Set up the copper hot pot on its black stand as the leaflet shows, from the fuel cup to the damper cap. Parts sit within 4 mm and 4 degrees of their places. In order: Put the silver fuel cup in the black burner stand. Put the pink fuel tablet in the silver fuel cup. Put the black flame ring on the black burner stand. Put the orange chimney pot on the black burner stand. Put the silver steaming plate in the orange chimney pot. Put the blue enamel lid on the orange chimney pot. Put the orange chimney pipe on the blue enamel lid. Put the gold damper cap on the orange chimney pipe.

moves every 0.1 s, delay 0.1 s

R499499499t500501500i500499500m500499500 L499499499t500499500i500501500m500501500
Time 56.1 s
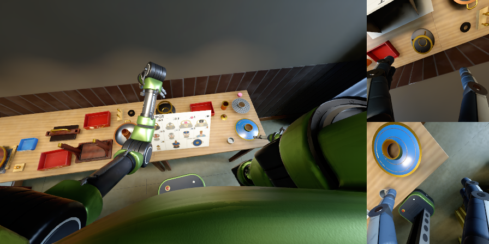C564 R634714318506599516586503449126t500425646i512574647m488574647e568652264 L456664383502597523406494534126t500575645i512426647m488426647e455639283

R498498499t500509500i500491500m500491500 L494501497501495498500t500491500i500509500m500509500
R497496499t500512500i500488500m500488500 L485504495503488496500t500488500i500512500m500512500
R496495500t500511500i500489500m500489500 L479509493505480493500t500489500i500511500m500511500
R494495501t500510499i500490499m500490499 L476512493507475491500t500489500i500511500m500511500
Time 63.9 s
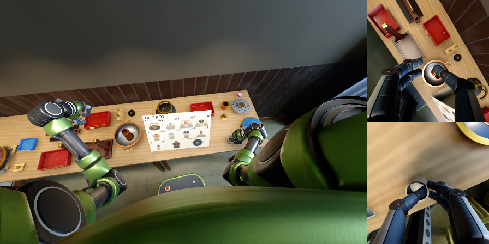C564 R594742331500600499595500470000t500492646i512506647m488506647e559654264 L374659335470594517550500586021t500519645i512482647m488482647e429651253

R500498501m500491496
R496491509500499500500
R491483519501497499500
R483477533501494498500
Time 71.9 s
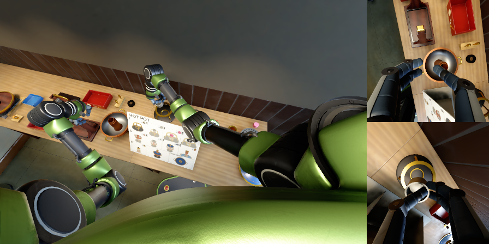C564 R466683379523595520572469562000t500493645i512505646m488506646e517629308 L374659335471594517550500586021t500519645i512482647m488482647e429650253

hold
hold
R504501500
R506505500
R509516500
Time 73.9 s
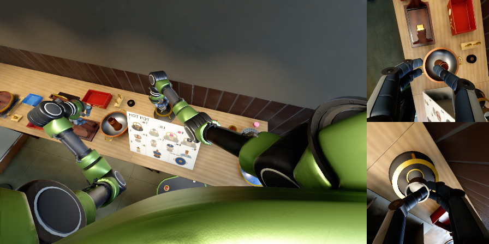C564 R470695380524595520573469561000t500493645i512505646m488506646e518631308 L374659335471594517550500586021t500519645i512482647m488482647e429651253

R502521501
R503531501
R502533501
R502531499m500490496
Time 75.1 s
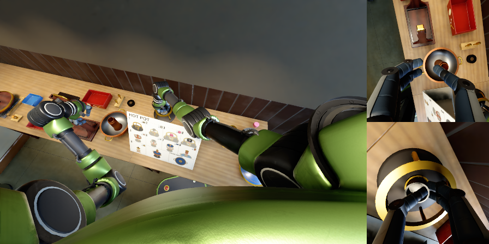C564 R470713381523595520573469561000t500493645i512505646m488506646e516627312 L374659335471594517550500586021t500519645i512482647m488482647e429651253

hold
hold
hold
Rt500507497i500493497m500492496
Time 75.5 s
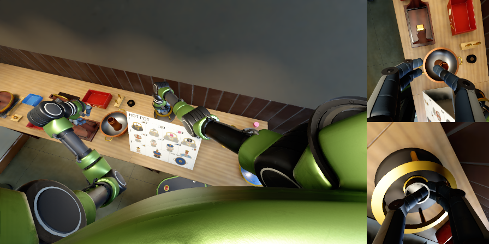C564 R471714381523595520573469561000t500493645i512505646m488506646e516626312 L374659335471594517550500586021t500519645i512482647m488482647e429651253

Rt500503499i500497499m500497499
Rt500499500i500501500m500501500
Rt500498500i500502500m500502500
Rt500497500i500503500m500503500
hold
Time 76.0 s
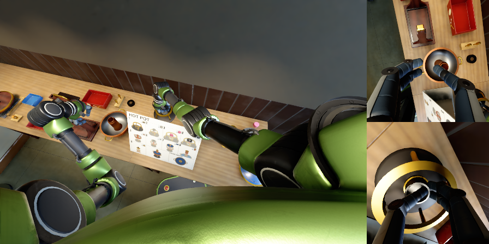C564 R471714381523595520573469561000t500492645i512507647m488507647e516627312 L374659335471594517550500586021t500519645i512482647m488482647e429651253

hold
hold
R501498499
R501497499
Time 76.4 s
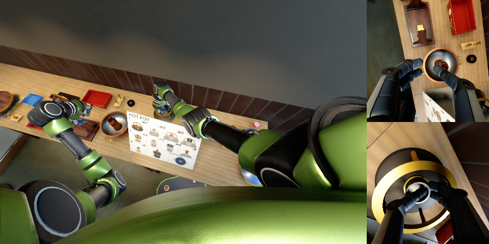C564 R471714381523595520573469561002t500490645i512509646m488509647e516627312 L374659335471594517550500586021t500519645i512482647m488482647e429651253

R501494499t500498500i500504500m500503500
R501490499t500497500i500505499
R501484499t500496501i500506500m500504500
R502476499t500497500i500507500
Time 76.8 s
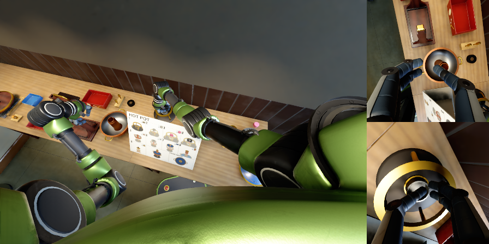C564 R470713381523595520573469561005t500488645i512510646m488511647e517627312 L374659335471594517550500586021t500519645i512482647m488482647e429651253

R502469499 L502499499
R502466499t500499500i500503501
R501467499i500499501
R501477499
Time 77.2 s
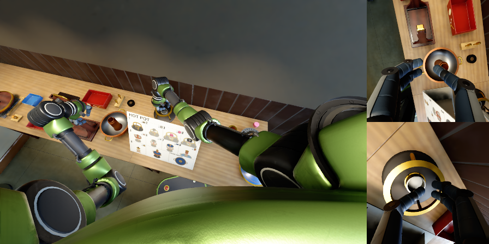C564 R471704381523595521573469561012t500485645i512516646m488514647e518630309 L374659335471594517550500586021t500519645i512482647m488482647e429651253

R501488499
hold
hold
R501486499500503500500t500496500i500503500m500504500
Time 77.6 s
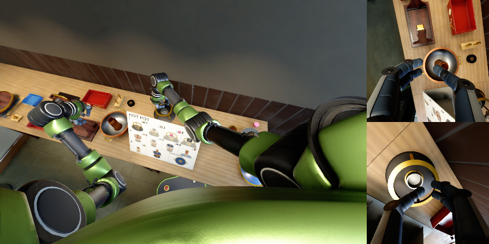C564 R471698381523595520573469561012t500485645i512515647m488514647e519631308 L374659335471594517550500586021t500519645i512482647m488482647e429651253

R502472497501506500500t500487500i500512500m500513500
R502455494502510501500t500483500i500516500m500517500
R503447488503514501500
R505442480503517502500
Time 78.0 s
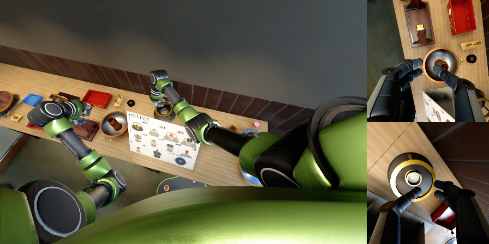C564 R471691380524595520576469556031t500475646i512523647m488523647e520632307 L374659335471594517550500586021t500519645i512482647m488482647e429651253

R507442472503519502500
R511448461503519502500
R513455452503519502500
R518466445503519502500
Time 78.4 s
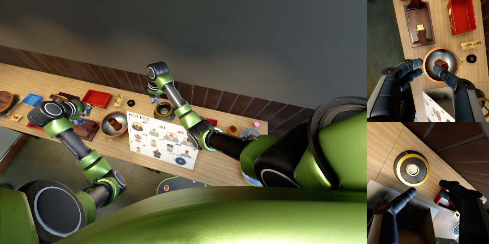C564 R472671372526595518587469538046t500468645i512531647m488531647e522637301 L374659335471594517550500586021t500519645i512482647m488482647e429651253

R524477443503519502500
R537490449502519502500
R548500458502519502500
R558509471502519502500
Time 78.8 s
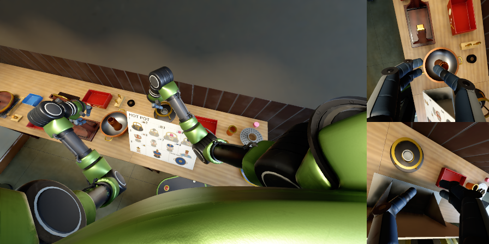C564 R480662354527595516594471516046t500468645i512531647m488531647e529645288 L374659335471594517550500586021t500519645i512482647m488482647e429651253

R563515481503518503500
R565520490503518503500
R565523495503518503500
R564524500503518503500
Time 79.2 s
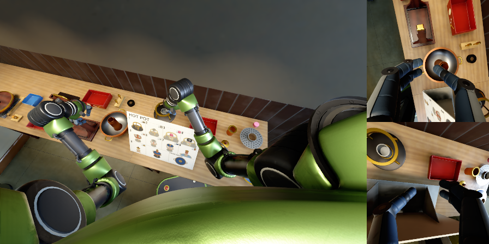C564 R497665346526595514596474497046t500468645i512531647m488531647e542652274 L374659335471594517550500586021t500519645i512482647m488482647e429651253

R563525503503517503500
R563526505502517504500
R563526506502517504500
R563526507502517504500
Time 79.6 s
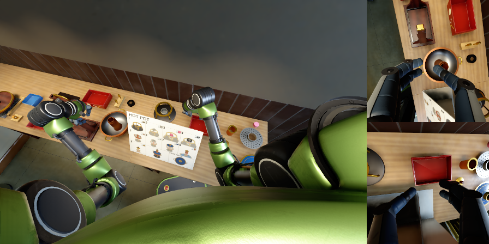C564 R522675347524596511594479474046t500468645i512531647m488531647e551654262 L374659335471594517550500586021t500519645i512482647m488482647e429651253

R563525507502517504500
R563524507502517504500
R564523506502517504500
R564522506502517504500
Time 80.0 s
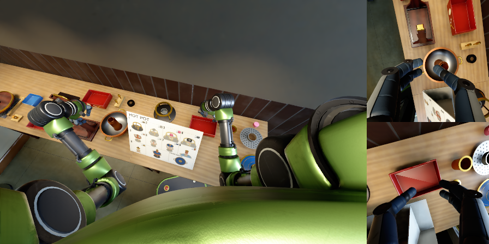C564 R543684349520598508588485454046t500468645i512531647m488531647e553654255 L374659336471594517550500586021t500519645i512482647m488482647e429651253

R565522506502517505500
R565520506501517505500
R566519506501516505500
R566517505500516504500
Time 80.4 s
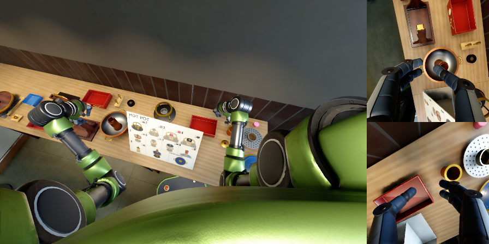C564 R565692351516599506577491437046t500468645i512531647m488531647e552654255 L374659336471594517550500586021t500519645i512482647m488482647e429651253

R566517504500516504500
R566515504500517504500
R567514504500517505500
R567513504500516505500
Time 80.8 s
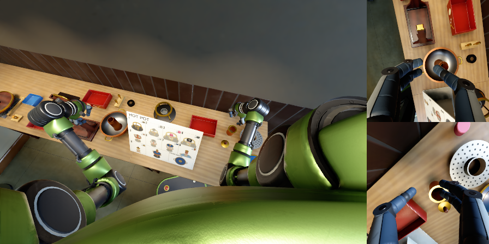C564 R587698353510599503564496423046t500468645i512531647m488531647e555654261 L374659335471594517550500586021t500519645i512482647m488482647e429651253

R566513504500516505500
R563513503500515504500
R559514503499515504500
R552514502499513504500
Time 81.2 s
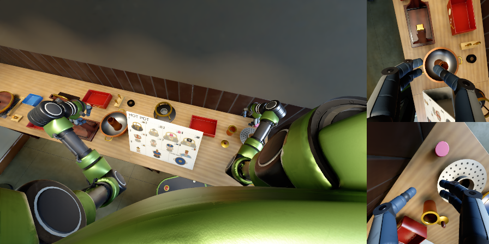C564 R607702355505600502550499414046t500468645i512531647m488531647e563653271 L374659335471594517550500586021t500519645i512482647m488482647e429651253

R545514502499511503500
R535515501500508502500
R526516500
R515512499500502500500
